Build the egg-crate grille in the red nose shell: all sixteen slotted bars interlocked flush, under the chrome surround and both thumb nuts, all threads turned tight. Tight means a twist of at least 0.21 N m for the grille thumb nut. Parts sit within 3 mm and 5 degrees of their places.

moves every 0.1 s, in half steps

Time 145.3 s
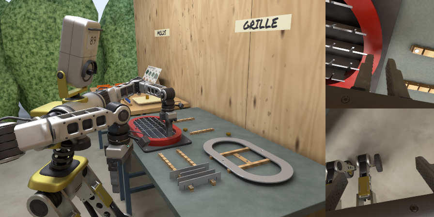C515 R469607427500600500483500402110e412553382 L508624565500600501538501407021e466567623

L533500399
L533500399
L533500399
L533500399
L533500399
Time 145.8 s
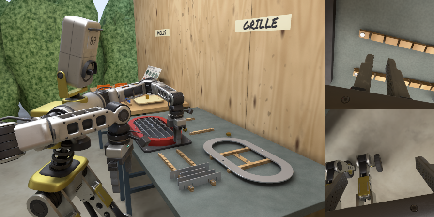C515 R469607427500600500483500402110e412553382 L517624537500600501538501407021e486565602

L533500399
L535498399e539496400
L535500399e532498398
L533502399e524502397
L532510407e514506403
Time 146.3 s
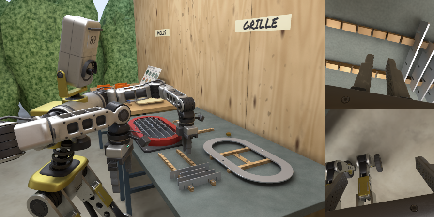C515 R469607427500600500483500402110e412553382 L527625509499600501538501407021e496565574

L529516418
L521522445
L511524470
L506518491
L502506498
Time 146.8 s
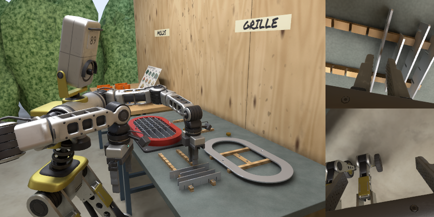C515 R469607427500600500483500402110e412553382 L531630496500600500538500407021e497568559

hold
hold
L502516502
L500534502
L500540502
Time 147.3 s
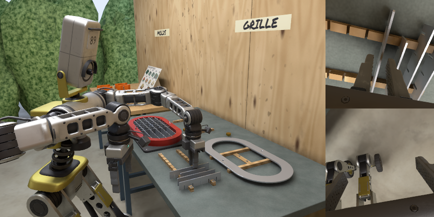C515 R469607427500600500483500402110e412553382 L531634496500600500538500407021e497570559

L500532500
L500518498
hold
hold
L500500502500500500479
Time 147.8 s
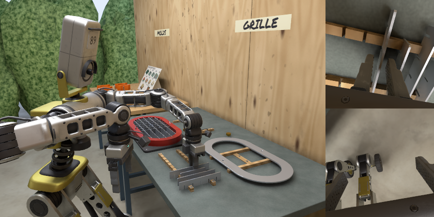C515 R469607427500600500483500402110e412553382 L531638496500600500538500407016e497572559

hold
hold
hold
L500496500
L500482500
L500462500
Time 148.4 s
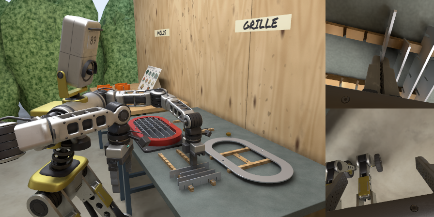C515 R469607427500600500483500402110e412553382 L531636496500600500538500407002e497571559

L499440506
L494428517
L483440547
L474462578
L469480598
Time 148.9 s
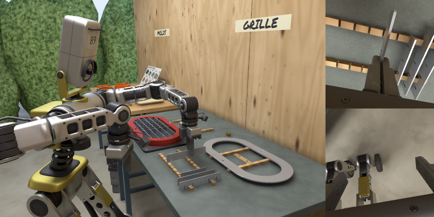C515 R469607427500600500483500402110e412553382 L528621506501600500538500407002e496563571

L467492601
L467498601
L467502601
L467502601
L467502601
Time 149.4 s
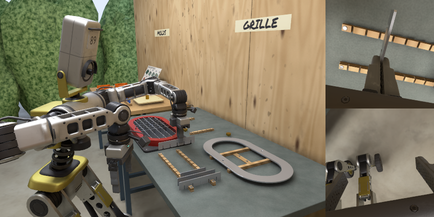C515 R469607427500600500483500402110e412553382 L519620534501600500538500407002e487563599

L467502601
L467500601
L467500599
L467500599e424508573
L467500599e419506566
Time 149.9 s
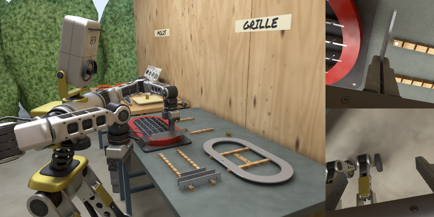C515 R469607427500600500483500402110e412553382 L510620561500600500538500407002e469566621

L467500599
L467500599
L467500599
L469502600
L469504598
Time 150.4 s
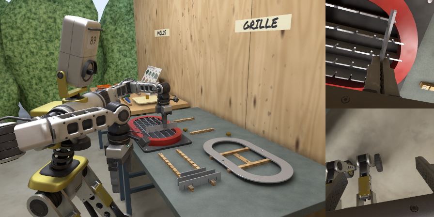C515 R469607427500600500483500402110e412553382 L501620588500600500538500407002e445571634

L469510591
L473518580
L483524556
L491524529
L498516510
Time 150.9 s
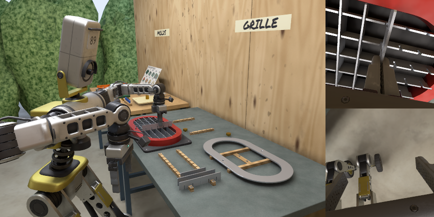C515 R469607427500600500483500402110e412553382 L495625606500600500538500407002e430575637

hold
hold
hold
L498504500
L498512500
L500518500
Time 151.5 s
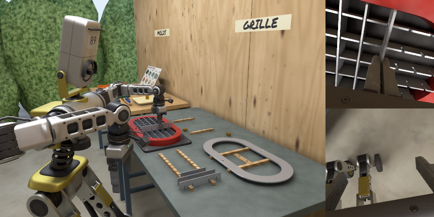C515 R469607427500600500483500402110e412553382 L495627606500600500538500407002e430575637

L500522500
L500522500
L500520500
L500520500
L500520500
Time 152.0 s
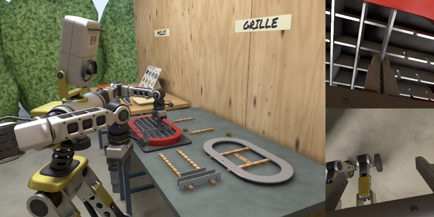C515 R469607427500600500483500402110e412553382 L495633606500600500538500407002e430575637

L500516500
L500512500
L500508500
hold
hold
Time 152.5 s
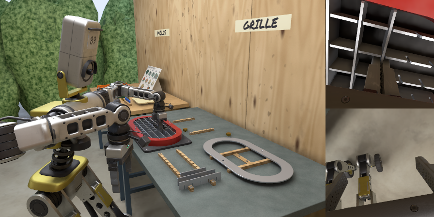C515 R469607427500600500483500402110e412553382 L495636606500600500538500407002e430575637

L500502500500500500519
hold
hold
hold
L500490500
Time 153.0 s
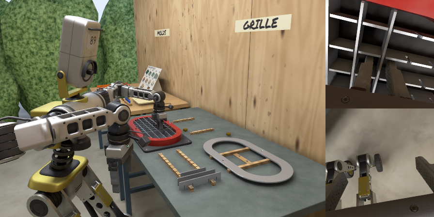C515 R469607427500600500483500402110e412553382 L495636606500600500538500407021e430575637

L500472500
L504456484
L513448462
L523456436
L530474415
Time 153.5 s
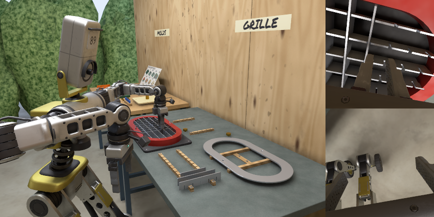C515 R469607427500600500483500402110e412553382 L497626599500600500538500407021e436574636

L533490403
L533498399e590478467
L533500399e591476459
L533500399e589474453
L533500399e586482446
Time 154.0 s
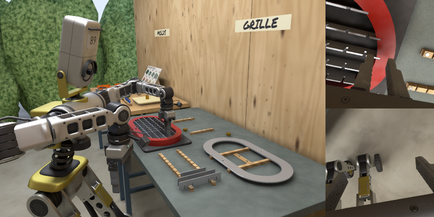C515 R469607427500600500483500402110e412553382 L506625571500600501538501407021e461568627

L533498399e581488441
L533500399e577488433
L535500399e572490426
L535500399e565490423
L533500399e558490419
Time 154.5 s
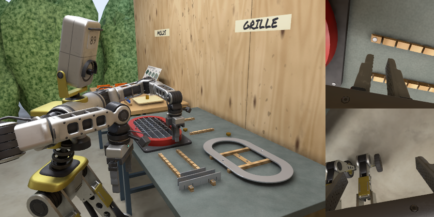C515 R469607427500600500483500402110e412553382 L516624544500600501538501407021e482565607

L533500401
L533500399
L533500399
L533500399
L533500401
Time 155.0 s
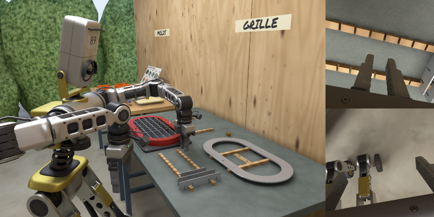C515 R469607427500600500483500402110e412553382 L525624516499600501538501407021e494564581

L533500401
L532506405
L531514411
L526520432
L517524461
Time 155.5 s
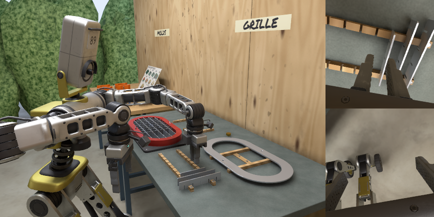C515 R469607427500600500483500402110e412553382 L533627492499600501538501407021e496568553

L510520484
L503512495
hold
hold
hold
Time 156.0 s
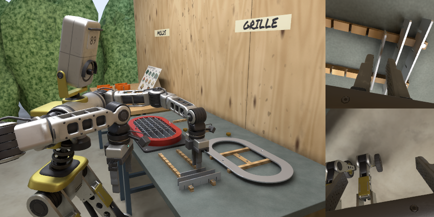C515 R469607427500600500483500402110e412553382 L534630489500600500538500407021e496569550

L502516500
L502532500
L500538502
L500532502
L500518500
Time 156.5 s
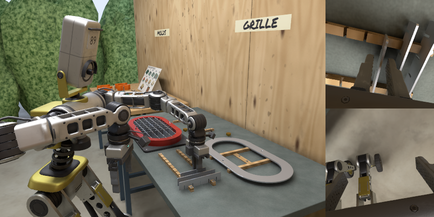C515 R469607427500600500483500402110e412553382 L534637490500600500538500407021e496573550

hold
hold
L500500500500500500479
hold
hold
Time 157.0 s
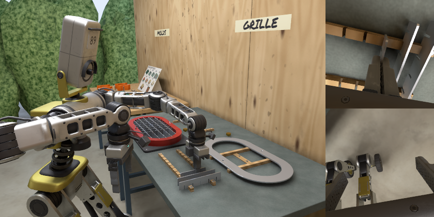C515 R469607427500600500483500402110e412553382 L534638489500600500538500407002e496573550

hold
L500498500
L500482500
L500462502
L498438510
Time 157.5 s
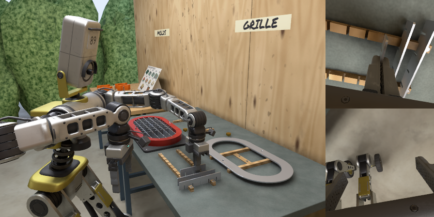C515 R469607427500600500483500402110e412553382 L534632490500600500538500407002e496571550

L493426521
L484440552
L473464584
L468484602
L468494603500500502500
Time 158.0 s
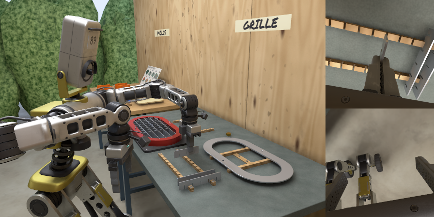C515 R469607427500600500483500402110e412553382 L528620509501600500538500407002e496563570

L468498603e477490610
L466500603
L466502605
L468502605
L468502605
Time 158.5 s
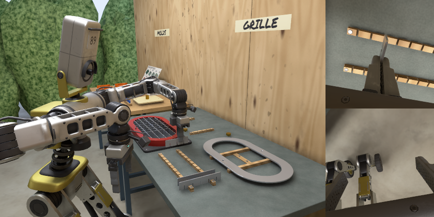C515 R469607427500600500483500402110e412553382 L519620537500600500538500407002e487563599

L468502603
L468500603
L468500603
L466500603
L467502601
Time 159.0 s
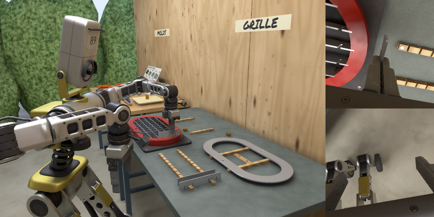C515 R469607427500600500483500402110e412553382 L510620565500600500538500407002e469566621

L470510596
L474518584
L483524558
L491526529
L498518510
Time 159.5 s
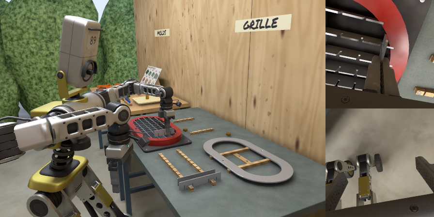C515 R469607427500600500483500402110e412553382 L505626581500600500538500407002e453571631

hold
hold
hold
L500504500
L500512502
L500518502
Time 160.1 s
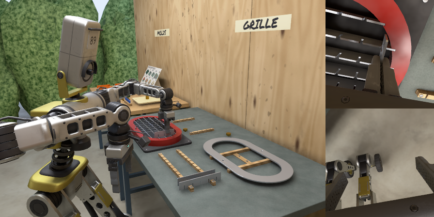C515 R469607427500600500483500402110e412553382 L505628582500600500538500407002e453571631

L500520500
L500520500
L500520500
L500522500
L500520500
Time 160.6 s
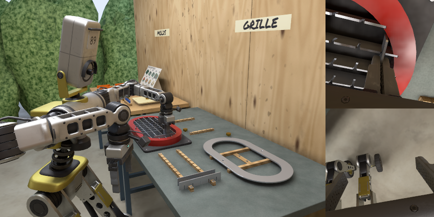C515 R469607427500600500483500402110e412553382 L505634582500600500538500407002e453572631

L500518500
L500514500
L500508500
hold
hold
L500502500500500500511
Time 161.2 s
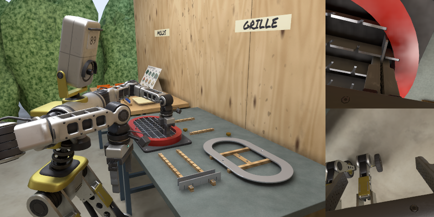C515 R469607427500600500483500402110e412553382 L505636582500600500538500407002e453573631

hold
hold
hold
L500490500
L500472500
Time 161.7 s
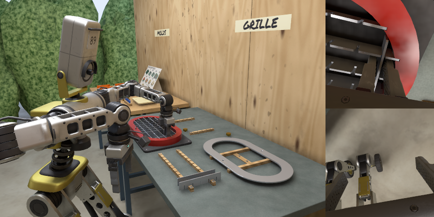C515 R469607427500600500483500402110e412553382 L505635582500600500538500407013e453573631

L504456484e510484494
L510448455e535476481
L517454424500500500508
L521474406
L524490397
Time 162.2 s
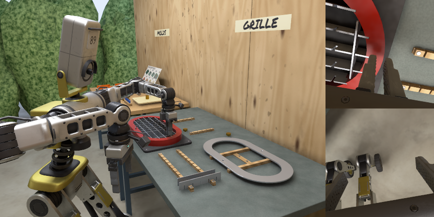C515 R469607427500600500483500402110e412553382 L508624567500600500538500407013e465568624

L525498393
L525500391e575482425
L525500391
L525500393
L525500393
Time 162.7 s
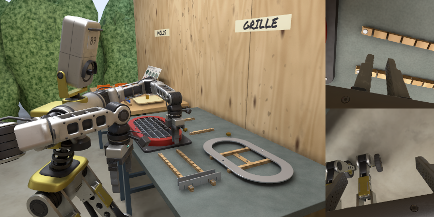C515 R469607427500600500483500402110e412553382 L515624538500600501538501408021e485564603

L525500393
L525500393
L525500393
L525500393
L525500393
